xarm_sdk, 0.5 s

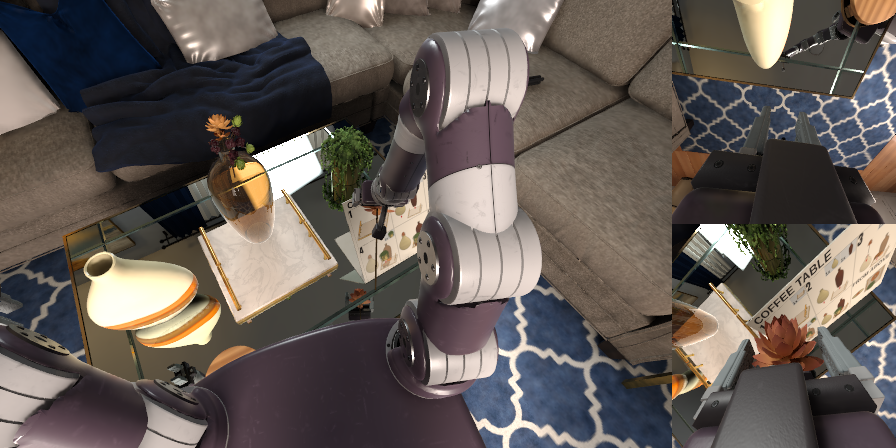R 430 -257 339, 45 -9 -89, -29 -96 -5, 92. L 363 519 368, -1 0 -100, -98 -21 1, 38. Base. Camera 8 -20 982, 51 -16 -85, -30 -95 0
right.set_servo_cartesian([430.4, -256.7, 339.4, -176.8, -27.4, -18.4])
right.set_gripper_position(831)
left.set_servo_cartesian([363.3, 519.2, 368.1, 179.2, 0.1, -77.7])
left.set_gripper_position(341)
base.move(0.0, 0.0, 0.0)

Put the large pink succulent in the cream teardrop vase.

right.set_servo_cartesian([458.1, -152.1, 399.3, -175.6, -40.4, -1.0])
right.set_gripper_position(807)
left.set_servo_cartesian([363.4, 519.1, 368.2, 179.2, 0.1, -77.7])
base.move(-0.1, -0.2, 0.0)
